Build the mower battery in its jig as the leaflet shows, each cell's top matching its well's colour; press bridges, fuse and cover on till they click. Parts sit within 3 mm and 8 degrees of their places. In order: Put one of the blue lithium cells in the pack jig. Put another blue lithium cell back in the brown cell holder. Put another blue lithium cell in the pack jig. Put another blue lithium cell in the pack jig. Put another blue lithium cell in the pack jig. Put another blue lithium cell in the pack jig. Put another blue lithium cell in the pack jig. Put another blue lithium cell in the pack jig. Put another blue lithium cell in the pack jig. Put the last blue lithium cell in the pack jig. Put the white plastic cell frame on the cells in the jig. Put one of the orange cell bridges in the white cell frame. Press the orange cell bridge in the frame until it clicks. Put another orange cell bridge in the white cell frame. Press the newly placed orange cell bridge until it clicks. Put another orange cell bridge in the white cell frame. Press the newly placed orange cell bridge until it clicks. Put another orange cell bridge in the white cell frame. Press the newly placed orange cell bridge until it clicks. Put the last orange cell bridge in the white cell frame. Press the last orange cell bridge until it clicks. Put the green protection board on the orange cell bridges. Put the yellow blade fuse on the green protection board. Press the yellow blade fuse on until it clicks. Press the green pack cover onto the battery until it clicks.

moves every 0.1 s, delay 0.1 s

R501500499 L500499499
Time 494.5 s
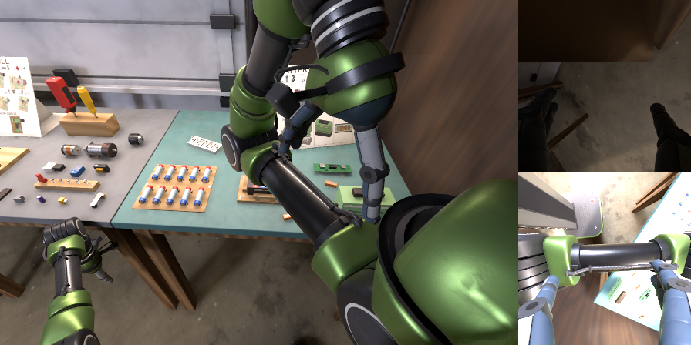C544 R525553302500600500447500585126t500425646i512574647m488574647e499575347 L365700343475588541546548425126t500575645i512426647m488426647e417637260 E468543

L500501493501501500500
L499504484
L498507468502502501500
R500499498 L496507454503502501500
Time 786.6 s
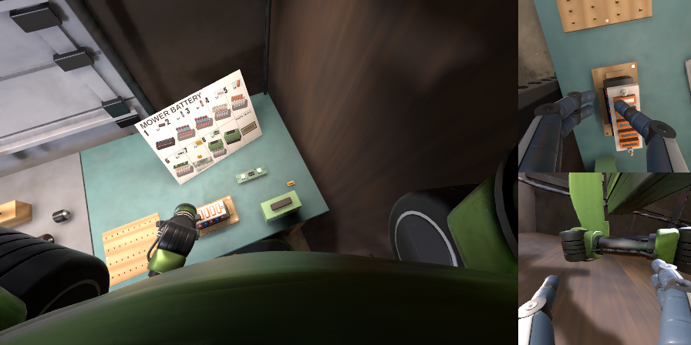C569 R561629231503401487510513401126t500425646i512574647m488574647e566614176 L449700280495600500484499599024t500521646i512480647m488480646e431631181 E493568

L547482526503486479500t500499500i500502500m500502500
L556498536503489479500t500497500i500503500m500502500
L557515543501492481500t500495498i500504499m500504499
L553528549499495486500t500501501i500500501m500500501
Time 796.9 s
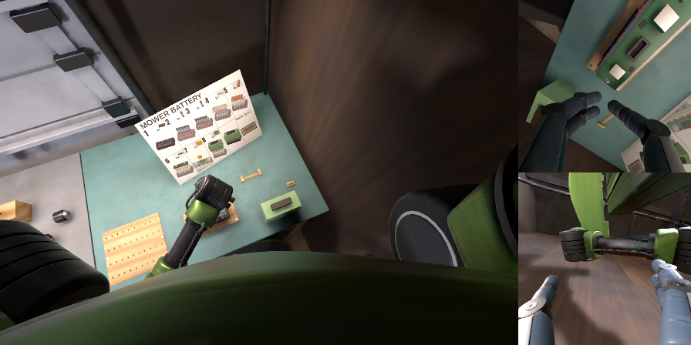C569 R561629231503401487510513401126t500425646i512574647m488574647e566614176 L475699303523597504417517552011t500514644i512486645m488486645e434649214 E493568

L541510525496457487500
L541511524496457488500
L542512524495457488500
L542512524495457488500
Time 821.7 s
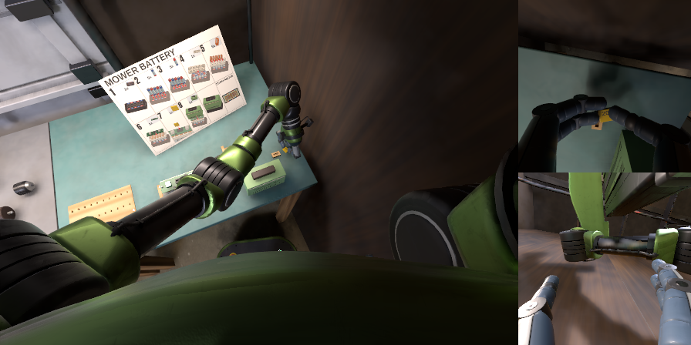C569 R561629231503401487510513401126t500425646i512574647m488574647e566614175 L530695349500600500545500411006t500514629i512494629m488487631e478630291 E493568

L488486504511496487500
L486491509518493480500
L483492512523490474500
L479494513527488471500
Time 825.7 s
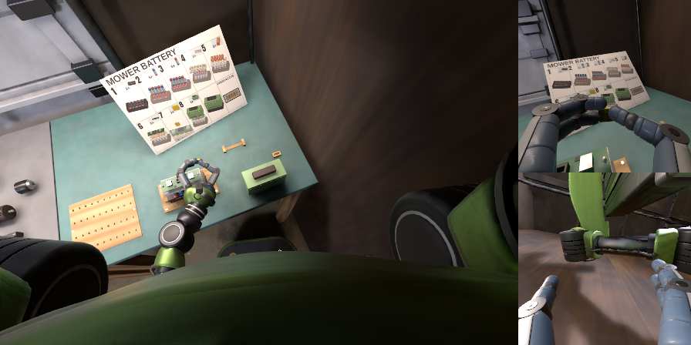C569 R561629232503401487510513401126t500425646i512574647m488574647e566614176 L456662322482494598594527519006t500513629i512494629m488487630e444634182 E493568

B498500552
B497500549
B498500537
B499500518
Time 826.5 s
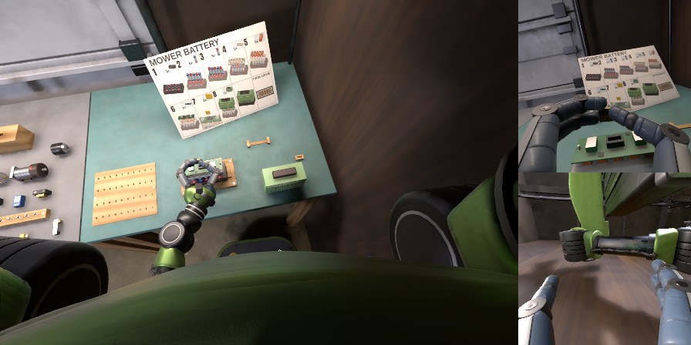C569 R561629232503401487510513401126t500425646i512574647m488574647e566614176 L456662322482494598594527519006t500513629i512494629m488487630e444634183 E493568

hold
L501505500500501499500
L502510500
L503513500
L502513501
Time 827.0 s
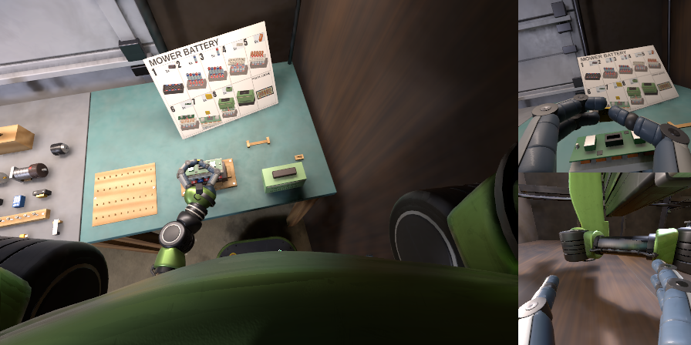C569 R561629232503401487510513401126t500425646i512574647m488574647e566614176 L456664322482494598595527519006t500513629i512494629m488487630e444635183 E493568

L501509501
hold
hold
L500501501
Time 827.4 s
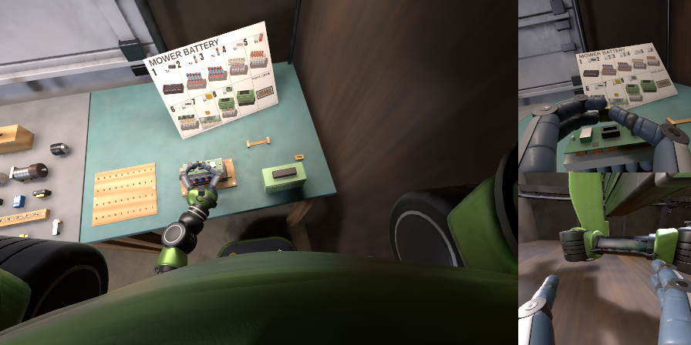C569 R561629232503401487510513401126t500425646i512574647m488574647e566614176 L457667322483494598595527518006t500513629i512494629m488487630e443635184 E493568

hold
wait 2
L501501501502500501500
L501502502504499502500
L501504503507499503500
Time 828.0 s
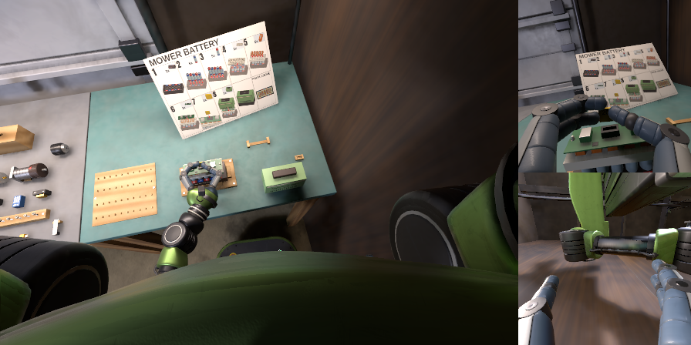C569 R561629232503401487510513401126t500425646i512574647m488574647e566614176 L457667322483493598594527519006t500513629i512494629m488487630e443635184 E493568

L501505503509498504500
L501505503509498504500
L501504503508498503500
L500504502506498502500
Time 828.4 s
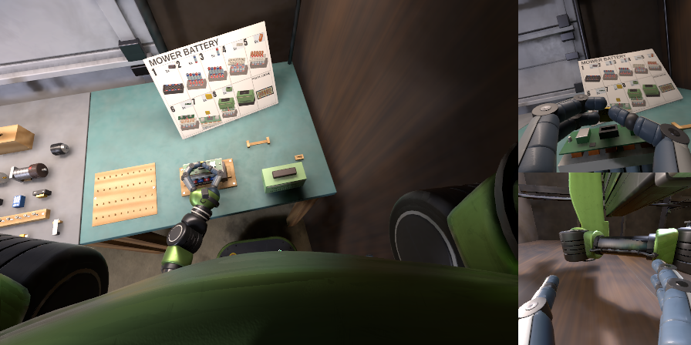C569 R561629232503401487510513401126t500425646i512574647m488574647e566614176 L457668323481483597593529523006t500513629i512494629m488487630e441637187 E493568

L500504502m500505498
L500505501502499501500
L500505501
hold
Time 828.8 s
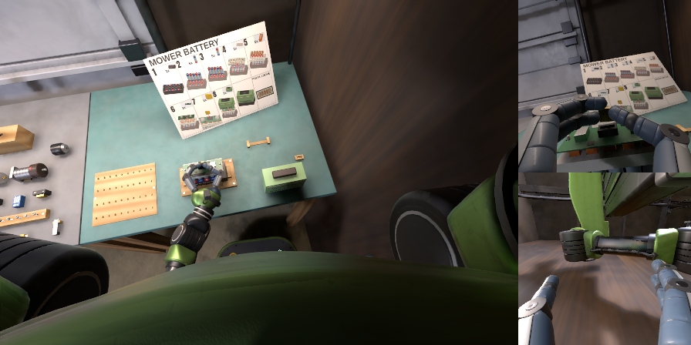C569 R561629232503401487510513401126t500425646i512574647m488574647e566614176 L457670323480478595592529526006t500514629i512494629m488487631e439639189 E493568

hold
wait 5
L499501500
hold
L499502500
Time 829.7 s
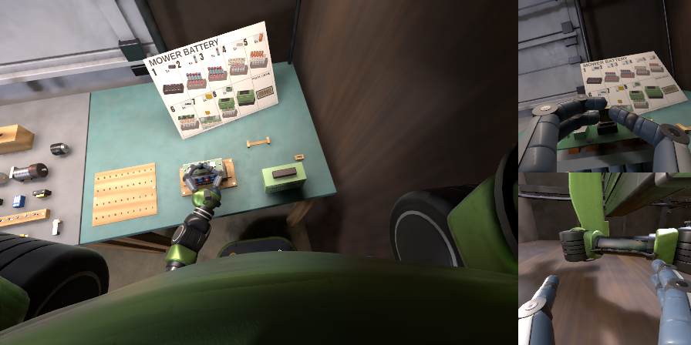C569 R561629232503401487510513401126t500425646i512574647m488574647e566614176 L457670323480478595592529526006t500514629i512494629m488487631e439639190 E493568

hold
L500502501
hold
L500502501
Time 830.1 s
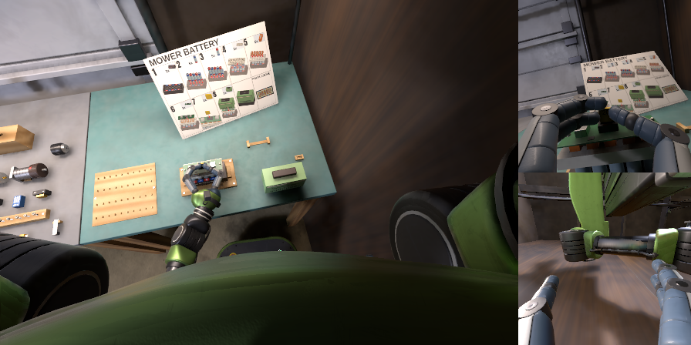C569 R561629232503401487510513401126t500425646i512574647m488574647e566614176 L457671323480478595592529526006t500514629i512494629m488487631e440639190 E493568

hold
hold
hold
hold
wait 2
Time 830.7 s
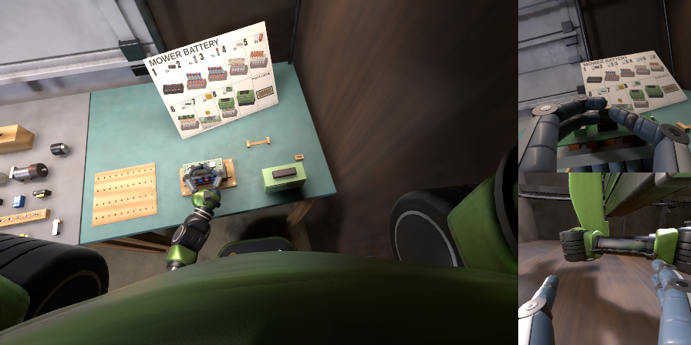C569 R561629232503401487510513401126t500425646i512574647m488574647e566614176 L457671323480478595592529526006t500514629i512494629m488488631e440639190 E493568

L500501501
hold
L500502501
hold
L500502501
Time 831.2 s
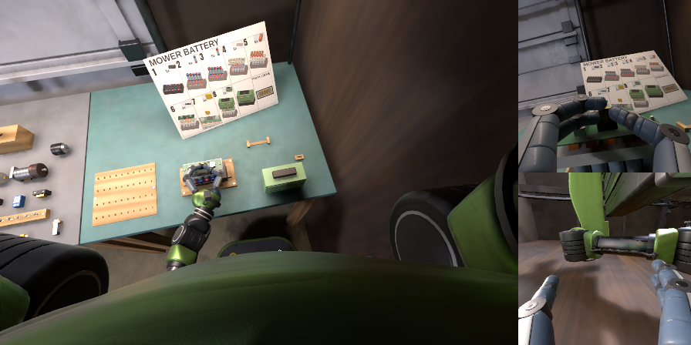C569 R561629232503401487510513401126t500425646i512574647m488574647e566614176 L457671323480478595592529526006t500514629i512494629m488488631e440639190 E493568

L500502501
hold
hold
hold
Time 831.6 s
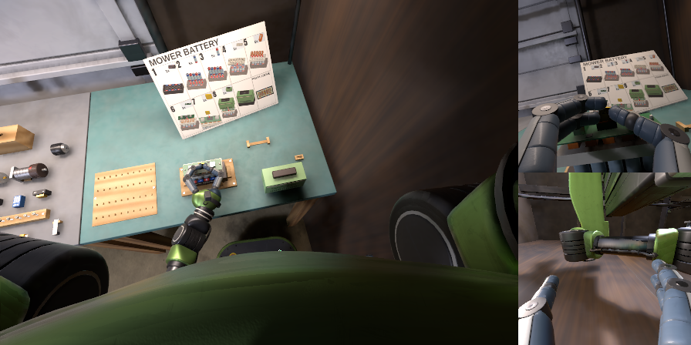C569 R561629232503401487510513401126t500425646i512574647m488574647e566614176 L457672323480478595592529526006t500514629i512494629m488488631e439639190 E493568

hold
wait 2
L499500501
L500500501
L500499501
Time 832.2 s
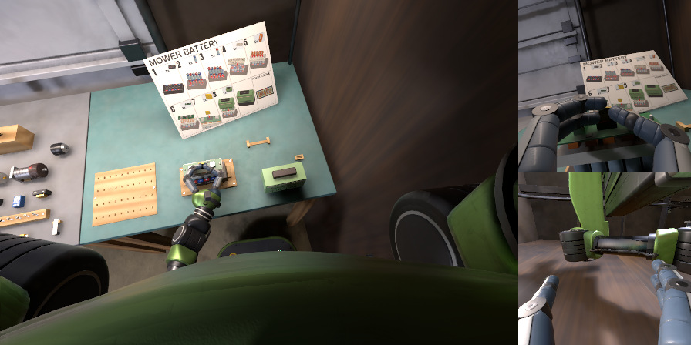C569 R561629232503401487510513401126t500425646i512574647m488574647e566614176 L457672323480478595592529526006t500514629i512494629m488488631e440639190 E493568

Lm500504498
hold
L501501501
Lt500498499
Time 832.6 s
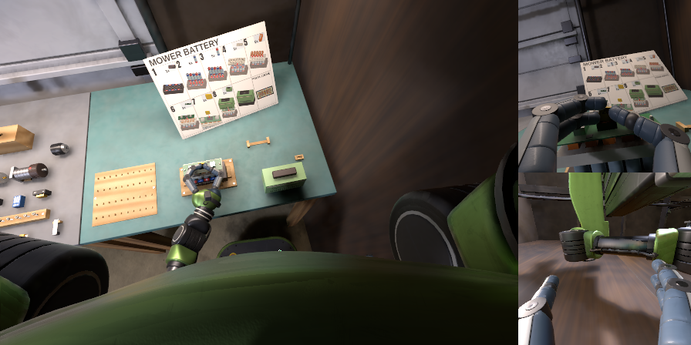C569 R561629232503401487510513401126t500425646i512574647m488574647e566614176 L457672323480478595592529526006t500514629i512494629m488487631e439639190 E493568

L500502501
hold
hold
hold
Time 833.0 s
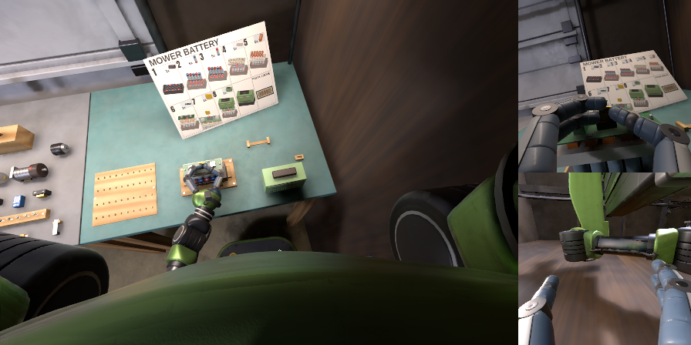C569 R561629232503401487510513401126t500425646i512574647m488574647e566614176 L457672323480478595592529526006t500514629i512494629m488487631e439639190 E493568

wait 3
L500501500502501500500
L500501500503502500500
L500501500504503499500
L500501500505503499500
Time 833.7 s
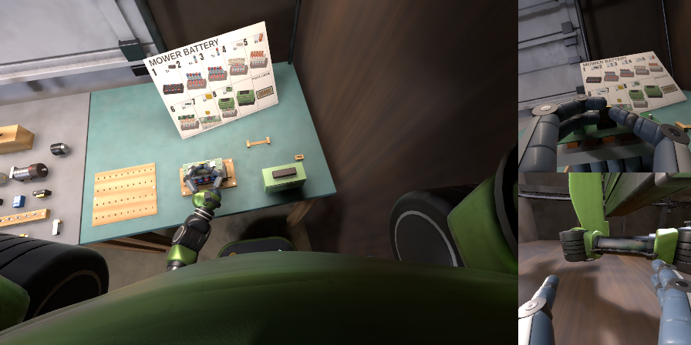C569 R561629232503401487510513401126t500425646i512574647m488574647e566614176 L457672323481476595592529526006t500514629i512494629m488487631e440639190 E493568

L500501500505503499500
L499501500505503500500
L499501500504502500500
hold
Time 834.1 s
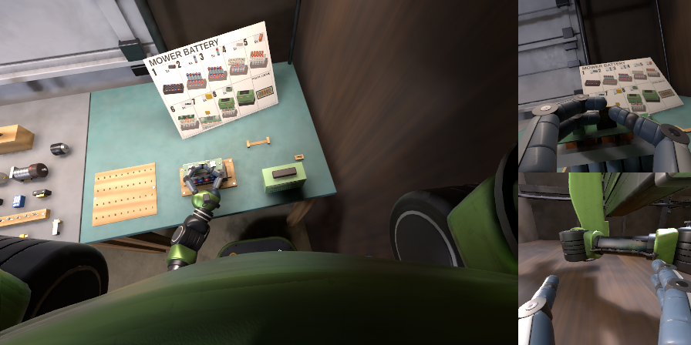C569 R561629232503401487510513401126t500425646i512574647m488574647e566614176 L457672323484471594593526524006t500514629i512494629m488488631e444640192 E493568

L500501501
hold
hold
hold
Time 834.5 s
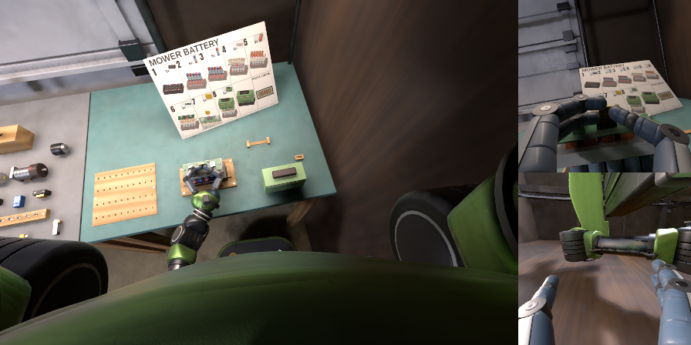C569 R561629232503401487510513401126t500425646i512574647m488574647e566614176 L457672323485469594594526524006t500514629i512494629m488488631e445641192 E493568

hold
Lt500498500
Lt500499500i500499501m500503498
hold
hold
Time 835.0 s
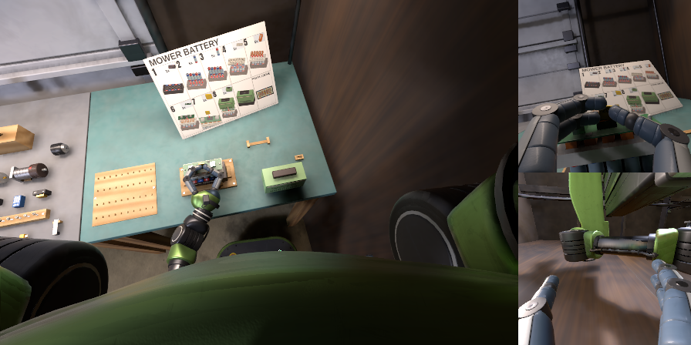C569 R561629232503401487510513401126t500425646i512574647m488574647e566614176 L457672323485469594594526524006t500514630i512494629m488488631e445641192 E493568

Lm500502499
L500501500
hold
hold
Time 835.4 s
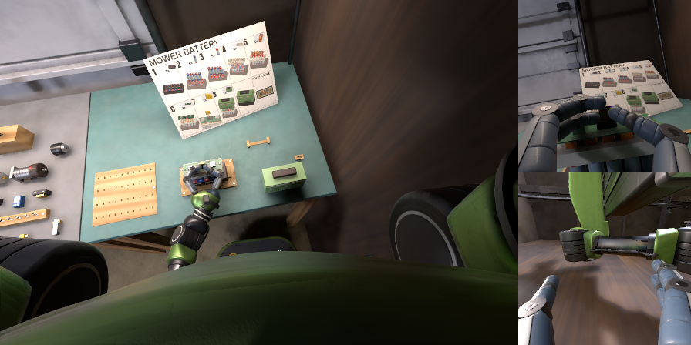C569 R561629232503401487510513401126t500425646i512574647m488574647e566614176 L457672323485469594594526524006t500514630i512493630m488487631e445641192 E493568

hold
Lt500500499
hold
hold
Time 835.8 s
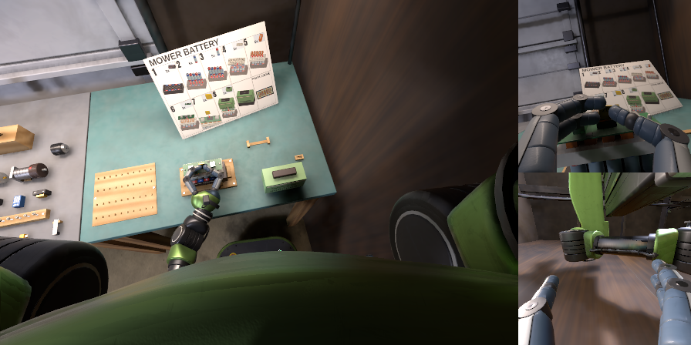C569 R561629232503401487510513401126t500425646i512574647m488574647e566614176 L457672322485469594594526524007t500514629i512493630m488487631e445641192 E493568

Lt500500501m500501499
Lt500500501m500500501
Lt500501500i500498500m500498500
Lt500503500i500497500m500497500
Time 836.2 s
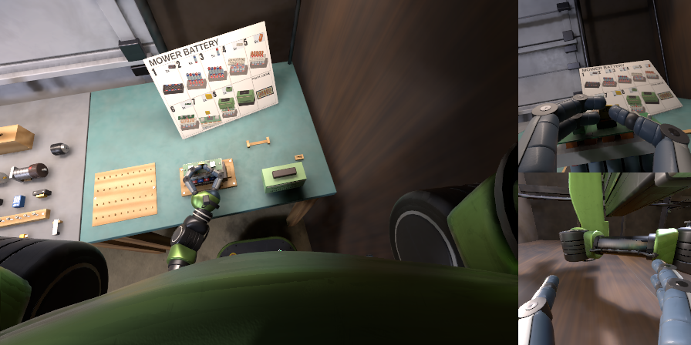C569 R561629232503401487510513401126t500425646i512574647m488574647e566614176 L457672322485469594594526524007t500514630i512493630m488487631e445641192 E493568

Lt500505500i500495500m500496499
Lt500508500i500488500m500492499
Lt500507500i500487500m500489499
Lt500506500i500489501m500493500
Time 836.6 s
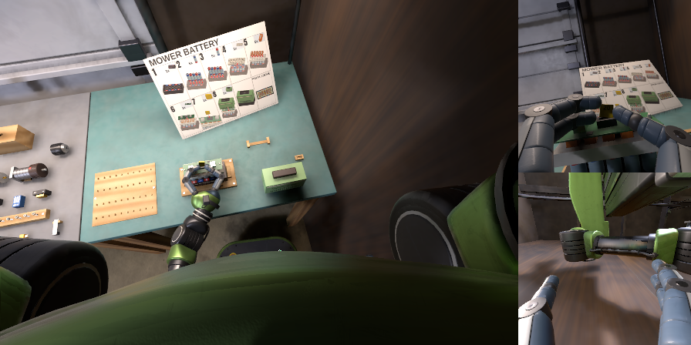C569 R561629232503401487510513401126t500425646i512574647m488574647e566614176 L457672322485469594594526524019t500520629i512485630m488481630e445641192 E493568

Lt500504500
Lt500503500m500501500
Li500499500m500501500
L500500500
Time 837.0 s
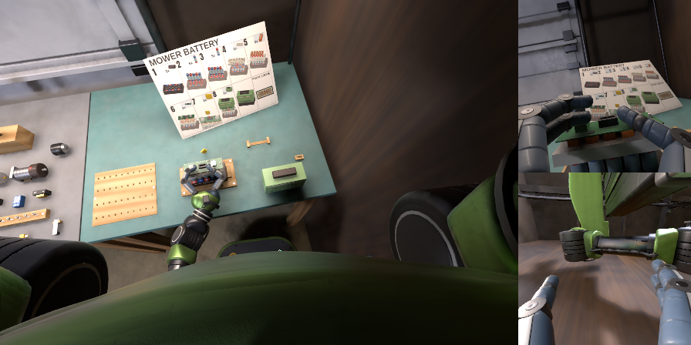C569 R561629232503401487510513401126t500425646i512574647m488574647e566614176 L457672322485469594594526524030t500524629i512477631m488476630e445641192 E493568

L500499499
hold
L501498498t500500501
L501498497t500499500
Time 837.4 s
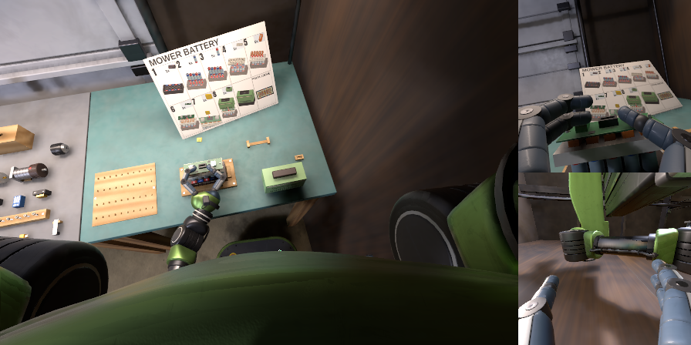C569 R561629232503401487510513401126t500425646i512574647m488574647e566614176 L457672322485469594594526524031t500525629i512477631m488477630e445640192 E493568

L501497494
L501496492
L501495490
L502494489
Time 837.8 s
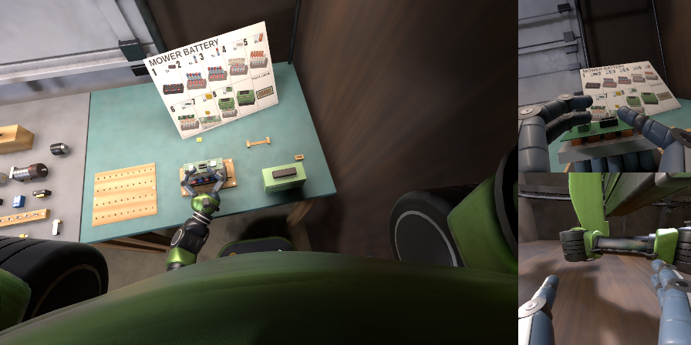C569 R561629232503401487510513401126t500425646i512574647m488574647e566614176 L458671320485469594594526524030t500525629i512477631m488477630e444639190 E493568

L502494489
L502494490
L501495493
hold
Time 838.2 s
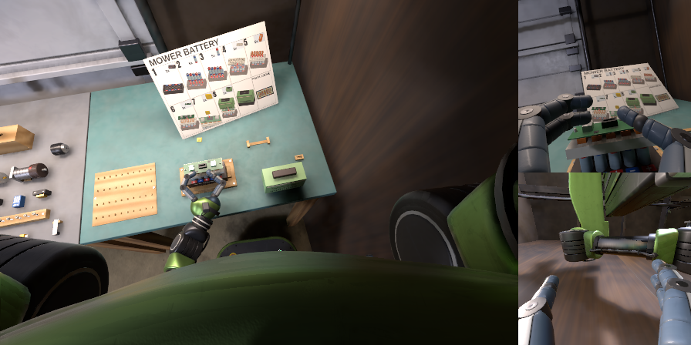C569 R561629232503401487510513401126t500425646i512574647m488574647e566614176 L458669316485469594594526524030t500525629i512477631m488477630e441637187 E493568

hold
hold
hold
L500491501i500501500
L500481501
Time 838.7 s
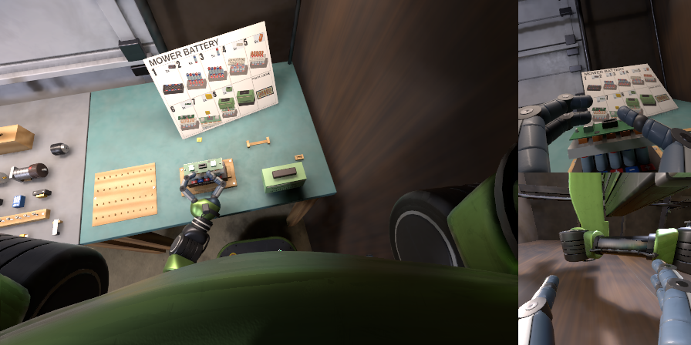C569 R561629232503401487510513401126t500425646i512574647m488574647e566614176 L458668315485469594594526524030t500525629i512477631m488477630e440636186 E493568

L502477502501502503500
L504479503501503507500t500499500
L509485507502506515500
L515491511502509522500
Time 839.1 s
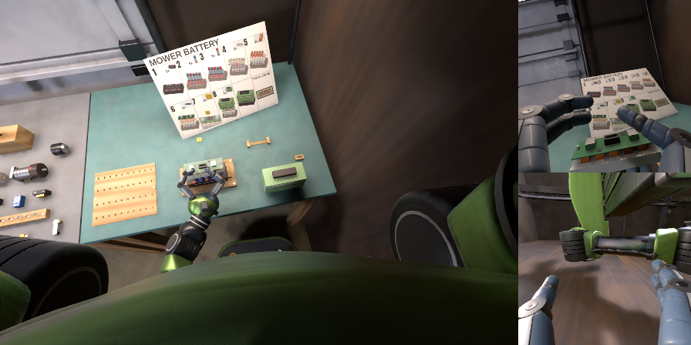C569 R561629232503401487510513401126t500425646i512574647m488574647e566614176 L459661316488467594593530522029t500524629i512478631m488477630e442635183 E493568

L522497516501512527500t500499500m500501500
L527501521498515530500
L530503525496517532500
L532504528494518534500
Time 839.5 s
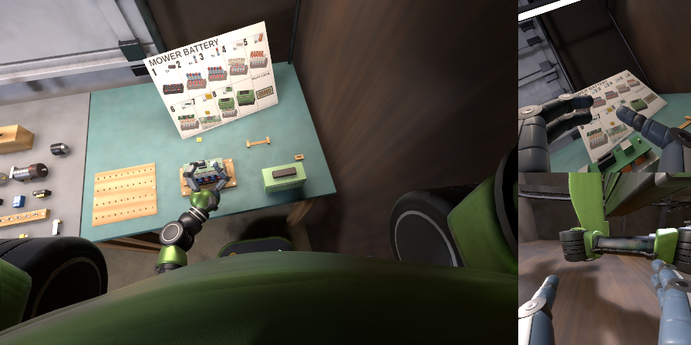C569 R561629232503401487510513401126t500425646i512574647m488574647e566614176 L467659321512466593581557510028t500523629i512478631m488478630e449637186 E493568

L533505531493518536500
L533505533492517537500
L531506535491516539500
L528509536491516540500
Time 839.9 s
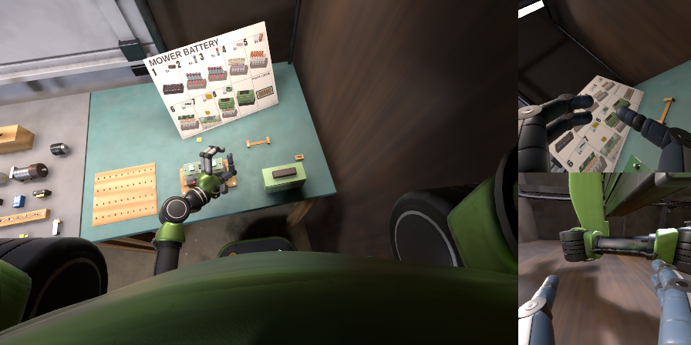C569 R561629232503401487510513401126t500425646i512574647m488574647e566614176 L481661332545488588546588488028t500523629i512478631m488478630e447644199 E493568

L522513538491515540500
L515518540491515540500
L508521541490515540500
L500524541490517540500
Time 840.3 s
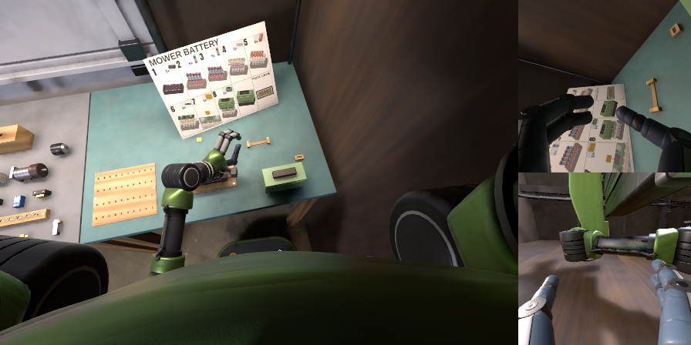C569 R561629232503401487510513401126t500425646i512574647m488574647e566614176 L488666343558517580505597476028t500523629i512478631m488478630e445650215 E493568

L491526538489518539500
L482527534488520537500
L471526527488523536500
L461525520488525534500
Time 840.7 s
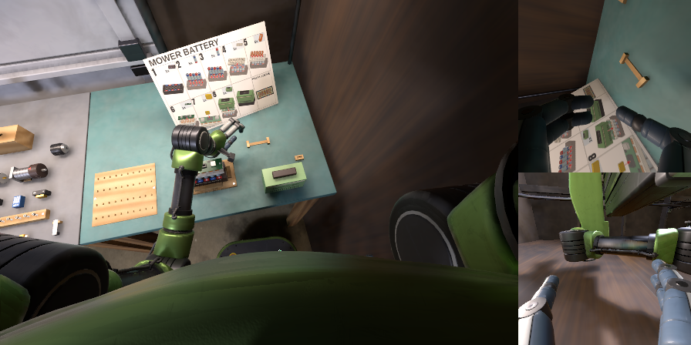C569 R561629231503401487510513401126t500425646i512574647m488574647e566614175 L484676355558552562457585469028t500523629i512478631m488478630e448653240 E493568

L451522513489526533500
L445519507489527533500
L441516503489527533500
L442514501488527533500
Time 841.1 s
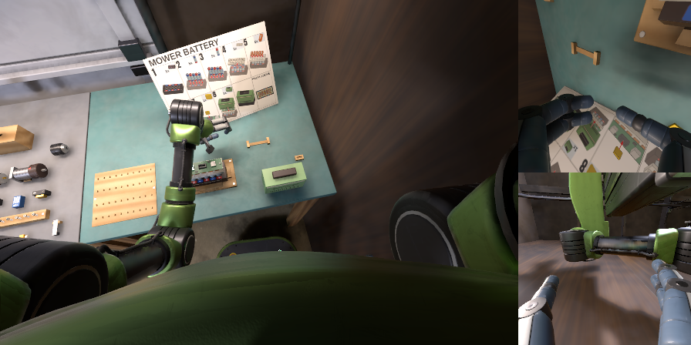C569 R561629231503401488510513401126t500425646i512574647m488574647e566614175 L468684359548580537420557480028t500523629i512478631m488478630e449651257 E493568

L448514501487525533500
L456514502486524533500
L466514502486522531500
L476514502487520528500
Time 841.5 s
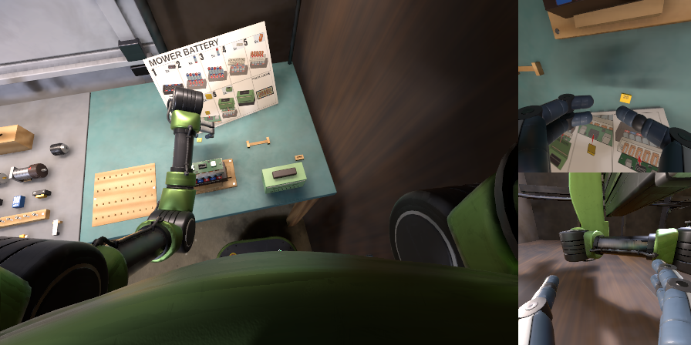C569 R561629231503401487510513401126t500425646i512574647m488574647e566614175 L450690359521597513402521501028t500523629i512478631m488478630e449648266 E493568

L486516502491514520500
L493518501495508511500
L497514500498503505500
L499508499
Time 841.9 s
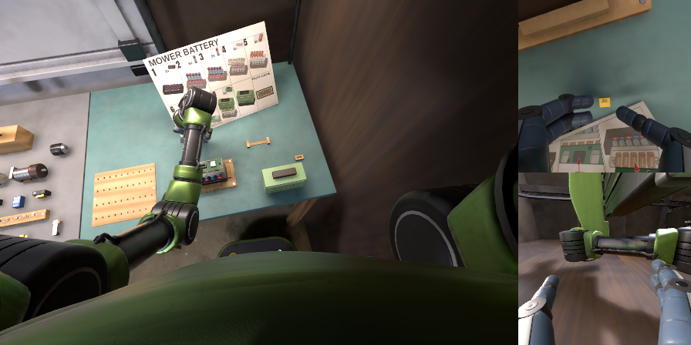C569 R561629231503401488510513401126t500425646i512574647m488574647e566614175 L444695359501600500401501515028t500523629i512478631m488478630e451647271 E493568

hold
hold
hold
hold
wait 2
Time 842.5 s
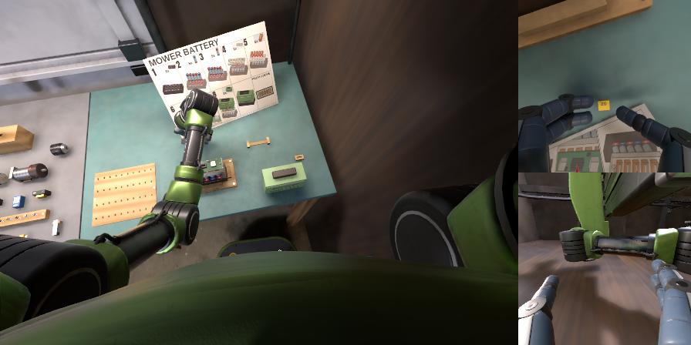C569 R561629231503401487510513401126t500425646i512574647m488574647e566614175 L444696359500600500401500515028t500523629i512478631m488478630e451647271 E493568

hold
L500499498
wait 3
L500505499500499500500
L500511499500498500500
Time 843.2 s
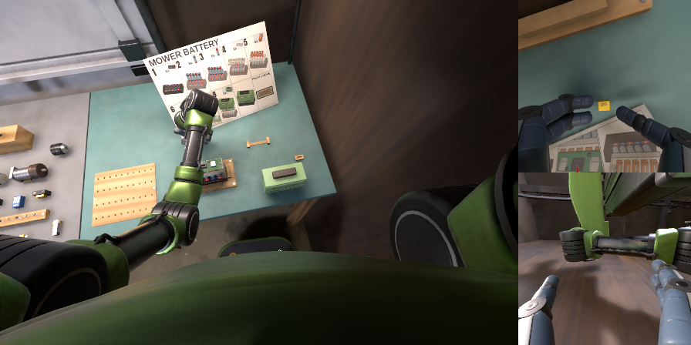C569 R561629231503401487510513401126t500425646i512574647m488574647e566614175 L444696359500600500401500515028t500523629i512478631m488478630e451647271 E493568

L500513500500497500500
L500511500
L500509500
L500508500
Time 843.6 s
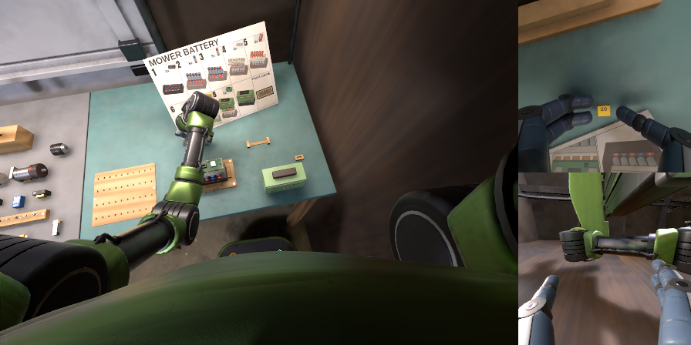C569 R561629231503401487510513401126t500425646i512574647m488574647e566614175 L444700359500600500401500513028t500523629i512478631m488478630e451647271 E493568

L500507499
L500506499
L500504499
hold
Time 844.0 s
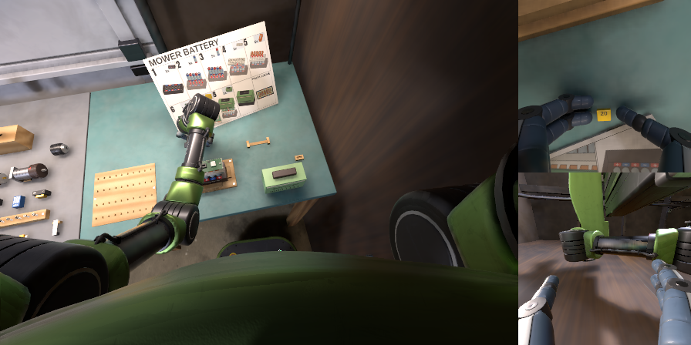C569 R561629231503401487510513401126t500425646i512574647m488574647e566614175 L444703359500600500401500512028t500523629i512478631m488478630e451647271 E493568

L500501500
hold
hold
hold
hold
Lt500501501
L500500500
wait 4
Lt500495500i500505500m500505500
hold
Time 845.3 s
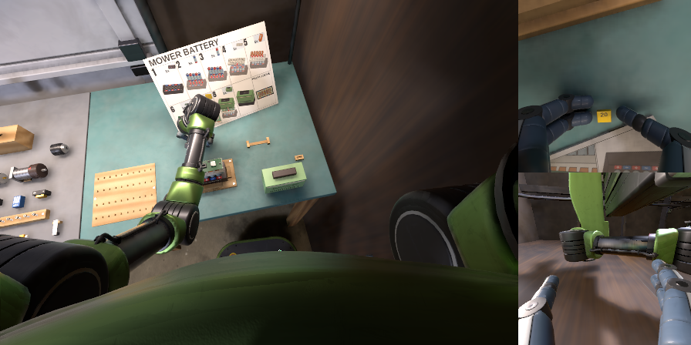C569 R561629231503401487510513401126t500425646i512574647m488574647e566614175 L444703359499600500401499512028t500523629i512478631m488478630e451647271 E493568

Lt500495500i500505500
L500500499t500495500i500505500m500505500
Lt500495500i500505500m500505500
Lt500495500i500505500
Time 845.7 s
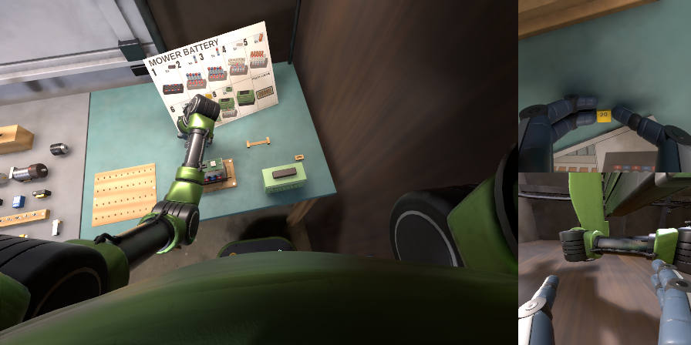C569 R561629231503401487510513401126t500425646i512574647m488574647e566614175 L444703359500600500401500512015t500517629i512484631m488484630e452646271 E493568

Lt500495500i500505500m500505500
Lt500501500i500505500m500500501
Lt500501500i500505500
Li500505500
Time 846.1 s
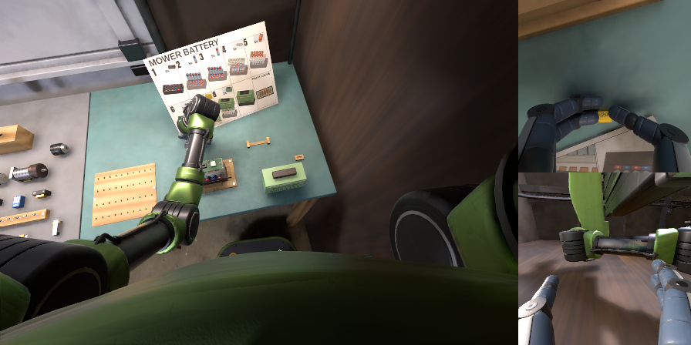C569 R561629231503401487510513401126t500425646i512574647m488574647e566614175 L444703359500600500401500512009t500514629i512490631m488486631e451647271 E493568

Li500505500m500500499
Lt500498499i500500499m500502499
Lt500497499i500500499m500503499
Lt500498499i500498499
hold
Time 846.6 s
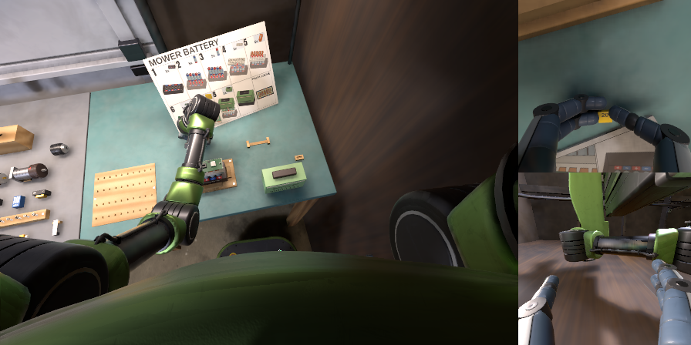C569 R561629231503401487510513401126t500425646i512574647m488574647e566614175 L444703359500600500401500512006t500513629i512494630m488486631e451647271 E493568

hold
hold
Li500501500
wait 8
Lt500498500
hold
hold
Lt500498499m500504498
Li500501500
Lt500497499
hold
hold
L500499500
L500497500
L500495500
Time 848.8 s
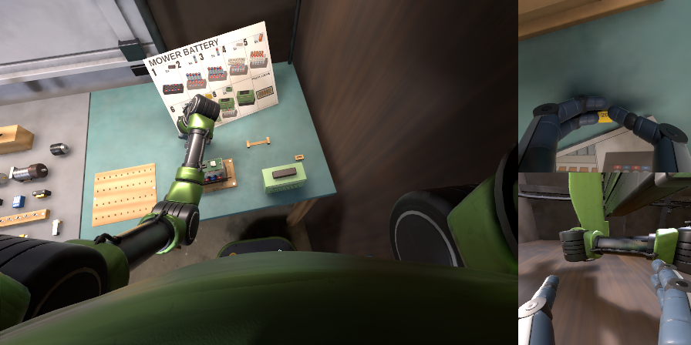C569 R561629231503401487510513401126t500425646i512574647m488574647e566614175 L444703359500600500401500512005t500513629i512494630m488486631e451647271 E493568

L500493500
L500492499
L500492498
L500492496
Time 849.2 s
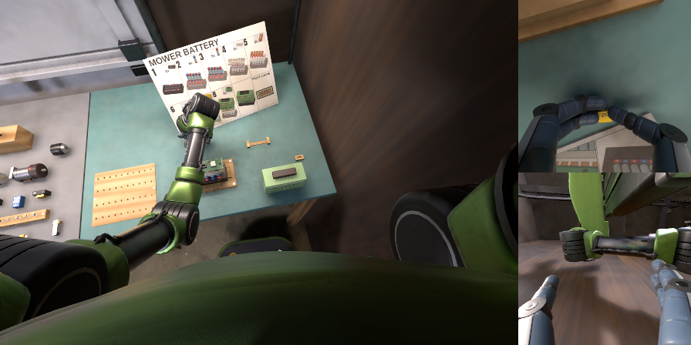C569 R561629231503401487510513401126t500425646i512574647m488574647e566614175 L444701359500600500401500512005t500513629i512494630m488486631e452647271 E493568

L501492495
L501491493
L501491493
L501491493
